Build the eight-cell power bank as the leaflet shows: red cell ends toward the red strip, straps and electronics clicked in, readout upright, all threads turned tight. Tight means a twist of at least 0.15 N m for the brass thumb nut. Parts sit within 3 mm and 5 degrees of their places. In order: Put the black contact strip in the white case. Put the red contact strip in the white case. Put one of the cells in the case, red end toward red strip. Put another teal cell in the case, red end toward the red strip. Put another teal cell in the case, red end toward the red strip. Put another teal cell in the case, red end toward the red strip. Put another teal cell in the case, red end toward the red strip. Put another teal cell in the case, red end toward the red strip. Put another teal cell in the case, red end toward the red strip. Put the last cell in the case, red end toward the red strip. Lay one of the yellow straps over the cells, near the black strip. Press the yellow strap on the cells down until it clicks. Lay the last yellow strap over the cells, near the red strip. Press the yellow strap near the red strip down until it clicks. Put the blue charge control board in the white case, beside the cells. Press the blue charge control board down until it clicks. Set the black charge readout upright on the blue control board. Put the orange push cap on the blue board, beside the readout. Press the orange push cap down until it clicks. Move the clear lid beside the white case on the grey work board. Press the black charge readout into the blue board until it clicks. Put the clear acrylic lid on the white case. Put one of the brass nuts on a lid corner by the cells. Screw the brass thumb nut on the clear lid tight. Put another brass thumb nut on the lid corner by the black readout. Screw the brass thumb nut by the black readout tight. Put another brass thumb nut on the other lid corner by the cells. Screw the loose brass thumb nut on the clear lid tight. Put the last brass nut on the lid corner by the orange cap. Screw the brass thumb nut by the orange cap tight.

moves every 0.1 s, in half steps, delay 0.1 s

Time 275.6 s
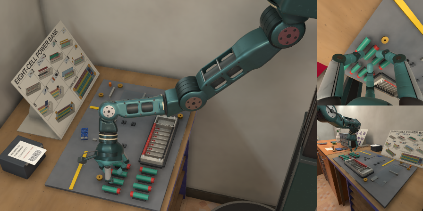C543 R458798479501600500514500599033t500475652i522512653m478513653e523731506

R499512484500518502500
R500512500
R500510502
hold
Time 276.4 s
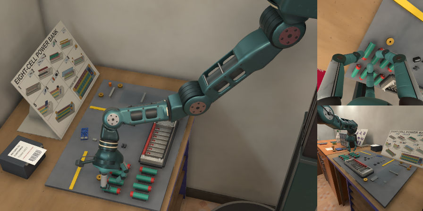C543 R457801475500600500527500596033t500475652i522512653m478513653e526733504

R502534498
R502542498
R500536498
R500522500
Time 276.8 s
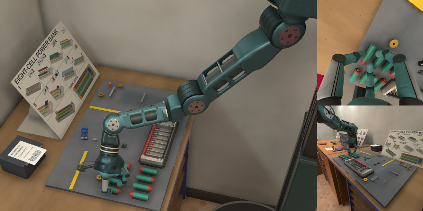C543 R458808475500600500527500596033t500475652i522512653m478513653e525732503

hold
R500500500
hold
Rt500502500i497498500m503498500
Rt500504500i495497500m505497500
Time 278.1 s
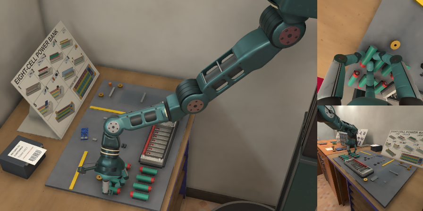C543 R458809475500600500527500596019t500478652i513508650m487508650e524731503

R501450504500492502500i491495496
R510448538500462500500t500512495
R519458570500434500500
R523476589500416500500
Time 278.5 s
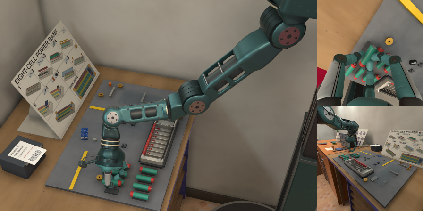C543 R459801479500600500510500600014t500477653i510506649m490506649e526733505

R527492594500408498500
R525498591500404498500
R526500588500404498500
R524500583500404498500
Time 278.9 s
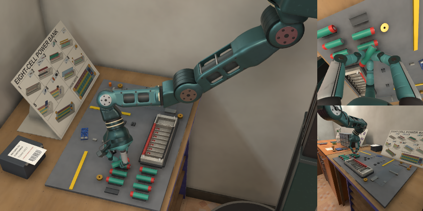C543 R464799498499600500447499585014t500477653i510506649m490506649e521729513

R521498581501404496500
R517498580501404496500
R515498582500404498500
R511498579500406498500
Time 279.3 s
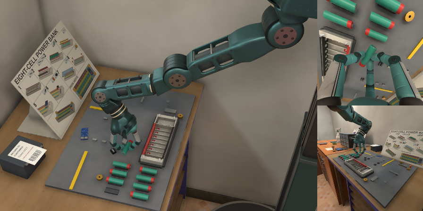C543 R468799515500600500406500533014t500477653i510506649m490506649e513717518

R507498578500404498500e502500511
R501498579502404500500e521534508
R503502578502406500500
R513500569502412500500
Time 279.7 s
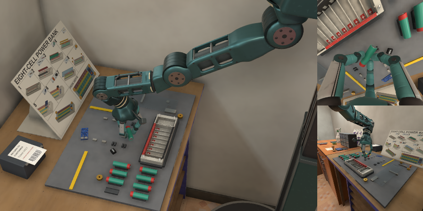C543 R468799531500600499406499467014t500477653i510506649m490506649e513718521

R524500561502420500500
R543500548502430500500
R564500531502442500500
R582500518502450500500
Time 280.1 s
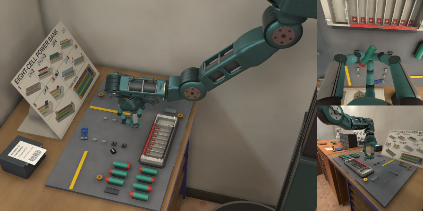C543 R475799543500600499437499423014t500477653i510506649m490506649e526734522

R596500508502454500500
R604498499502458500500
R594498498500466500500
R571500498500472500500
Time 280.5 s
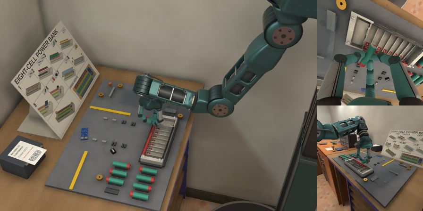C543 R495799544500600500464500407014t500477653i510506649m490506649e550751519

R541506499500484500500
R514516498
R500516500
R498512500
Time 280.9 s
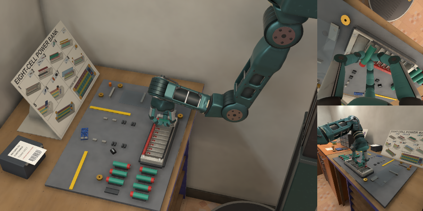C543 R503801544500600500473500404014t500477653i510506649m490506649e562755518

hold
hold
hold
R498504498503498507500
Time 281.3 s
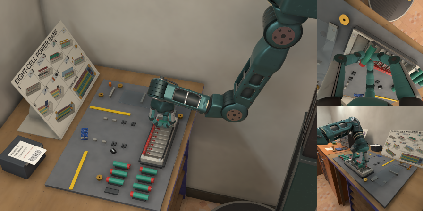C543 R502802544500600500473500404014t500477653i510506649m490506649e562755518

R496508497506498513500
R498512498504498513500
R500510500503500509500
R502508500
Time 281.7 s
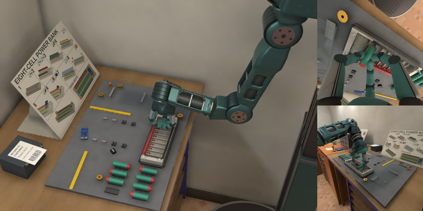C543 R502804544493600502474500403014t500477653i510506649m490506649e566756517

R504506499500500500500
R504504499498500498500
hold
hold
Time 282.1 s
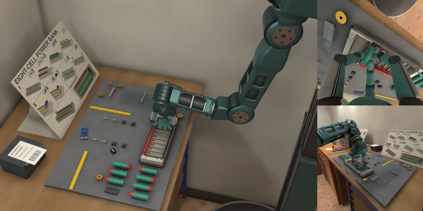C543 R502805543492600502474500403014t500477653i510506649m490506649e567757517

Ri495497497
Rt500509496i499499499m501499499
Rt500503499i506504502m494504502
Rt500499499i511506503m489506503
Ri512507503m488507503
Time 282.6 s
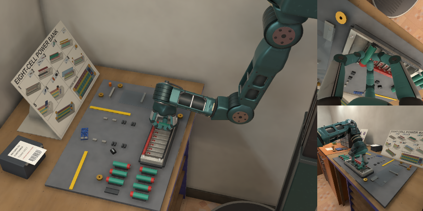C543 R502805543493600502474500403018t500476653i512507650m488507650e567757517

Rt500498500
R498496500i504502501m496502501
R493482493500496500500
R487468482500490500500
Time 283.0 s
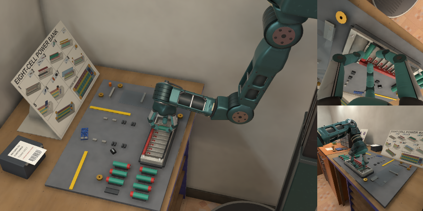C543 R502804543493600502474500403034t500475652i522513652m478513652e567757517

R469472456500478498500
R451486431501466496500
R439494417501460496500
R437498414498458498500
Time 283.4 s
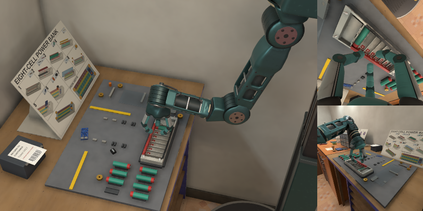C543 R495799533494600501492501400034t500475652i522513653m478513652e562755515

R437500414498456498500
R437500414498456498500
R439498415500456498500
R439498415500456498500
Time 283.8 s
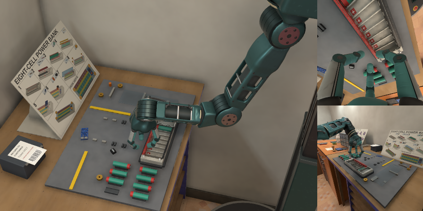C543 R482799515496600500524500403034t500475652i522513653m478513652e553752510

R437500414500458498500
R437500414500458498500
R439498417500458498500
R442498421500460498500
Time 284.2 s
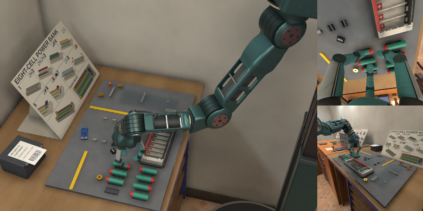C543 R469799497499600500553501415034t500475652i522513653m478513652e543746502

R452498435500468498500
R466500452500476500500
R482504475500486502500
R495510493
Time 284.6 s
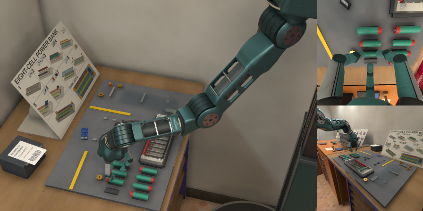C543 R460799484500600501570500428034t500475652i522513653m478513652e534738495

R500510502
R502506502
R500502500
hold
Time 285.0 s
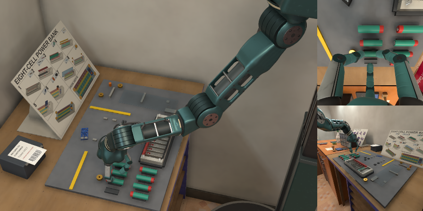C543 R460801484500600500570501429034t500475652i522513653m478513652e534738495

hold
hold
hold
R500518500
R500534498
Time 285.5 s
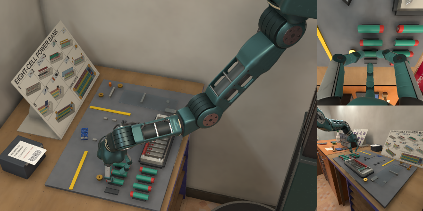C543 R459801484500600500570501429034t500475652i522513653m478513652e534738495

R502542498
R500536498
R500524500
hold
